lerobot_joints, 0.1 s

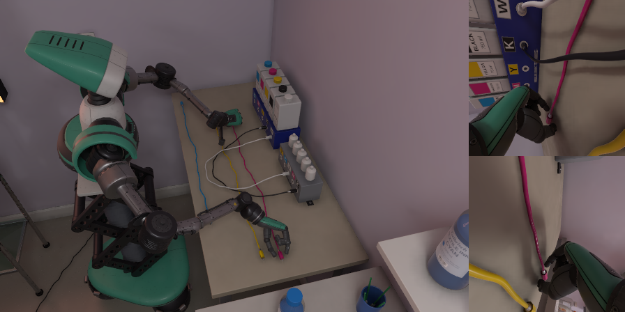R joints 61 65 -78 94 11 -69 36, 547 -485 12, -1 -77 -64, 100 -1 0, 16, tips 15 25 124, 15 69 125, 6 43 74, -10 40 66, -22 39 60. L joints 72 37 -91 96 15 -95 47, 551 245 12, 1 75 -67, -100 1 0, 16, tips 15 -25 125, 15 -69 126, 6 -44 74, -10 -40 66, -21 -39 60. Torso joints 276. Base. Camera 237 -1101 1138, 17 69 -70, 97 -24 -1
{"right_j1.pos": 60.9, "right_j2.pos": 65.4, "right_j3.pos": -78.1, "right_j4.pos": 94.4, "right_j5.pos": 10.7, "right_j6.pos": -69.4, "right_j7.pos": 35.8, "right_grip.pos": 17, "right_thumb_x.pos": 14.7, "right_thumb_y.pos": 25.1, "right_thumb_z.pos": 124.1, "right_index_x.pos": 15.0, "right_index_y.pos": 68.7, "right_index_z.pos": 125.5, "right_middle_x.pos": 6.3, "right_middle_y.pos": 43.4, "right_middle_z.pos": 73.8, "right_ring_x.pos": -10.0, "right_ring_y.pos": 40.0, "right_ring_z.pos": 65.9, "right_little_x.pos": -21.6, "right_little_y.pos": 39.2, "right_little_z.pos": 59.6, "left_j1.pos": 72.2, "left_j2.pos": 37.4, "left_j3.pos": -91.3, "left_j4.pos": 95.8, "left_j5.pos": 14.8, "left_j6.pos": -95.3, "left_j7.pos": 47.2, "left_grip.pos": 17, "left_thumb_x.pos": 14.8, "left_thumb_y.pos": -25.1, "left_thumb_z.pos": 124.6, "left_index_x.pos": 15.1, "left_index_y.pos": -68.5, "left_index_z.pos": 125.5, "left_middle_x.pos": 6.2, "left_middle_y.pos": -43.9, "left_middle_z.pos": 73.9, "left_ring_x.pos": -9.9, "left_ring_y.pos": -39.9, "left_ring_z.pos": 65.8, "left_little_x.pos": -21.3, "left_little_y.pos": -38.8, "left_little_z.pos": 59.6, "t1.pos": 276.3, "forward.pos": 0.0, "left.pos": 0.0, "turn_left.pos": 0.0}

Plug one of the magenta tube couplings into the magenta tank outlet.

{"right_j1.pos": 60.7, "right_j2.pos": 65.2, "right_j3.pos": -78.2, "right_j4.pos": 94.1, "right_j5.pos": 10.7, "right_j6.pos": -69.1, "right_j7.pos": 36.0, "right_grip.pos": 17, "right_thumb_x.pos": 15.0, "right_thumb_y.pos": 24.6, "right_thumb_z.pos": 124.6, "right_index_x.pos": 15.0, "right_index_y.pos": 68.3, "right_index_z.pos": 125.5, "right_middle_x.pos": 6.3, "right_middle_y.pos": 43.5, "right_middle_z.pos": 74.1, "right_ring_x.pos": -10.0, "right_ring_y.pos": 40.1, "right_ring_z.pos": 65.4, "right_little_x.pos": -21.4, "right_little_y.pos": 39.1, "right_little_z.pos": 59.6, "left_j1.pos": 72.1, "left_j2.pos": 37.3, "left_j3.pos": -91.3, "left_j4.pos": 95.4, "left_j5.pos": 14.7, "left_j6.pos": -95.0, "left_j7.pos": 47.2, "left_grip.pos": 17, "left_thumb_x.pos": 14.8, "left_thumb_y.pos": -25.2, "left_thumb_z.pos": 124.6, "left_index_x.pos": 15.0, "left_index_y.pos": -67.9, "left_index_z.pos": 125.5, "left_middle_x.pos": 6.0, "left_middle_y.pos": -44.3, "left_middle_z.pos": 73.3, "left_ring_x.pos": -10.0, "left_ring_y.pos": -40.0, "left_ring_z.pos": 65.4, "left_little_x.pos": -21.6, "left_little_y.pos": -39.4, "left_little_z.pos": 59.1, "t1.pos": 276.2, "forward.pos": -0.1, "left.pos": 0.0, "turn_left.pos": 0.0}
